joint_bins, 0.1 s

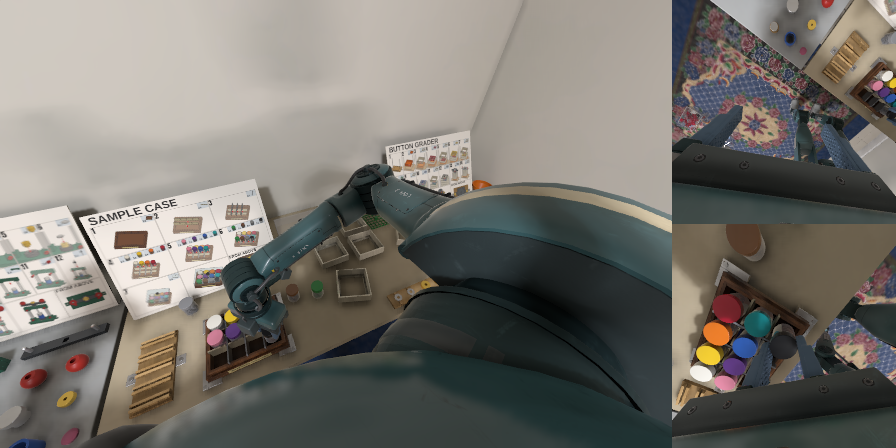R joints 69 33 -101 111 -115 76 -32, 357 -99 858, 0 0 -100, -92 -40 0, 34. L joints -26 115 32 117 111 -83 38, 373 338 1128, 0 0 -100, 0 -100 0, 110. Torso joints 472. Base. Head -45 43. Camera 88 -58 1405, 52 -52 -68, -71 -71 0

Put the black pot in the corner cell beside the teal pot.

126 127 127 125 126 126 127 0 128 128 128 128 128 128 128 255 128 128 128 128 128 128
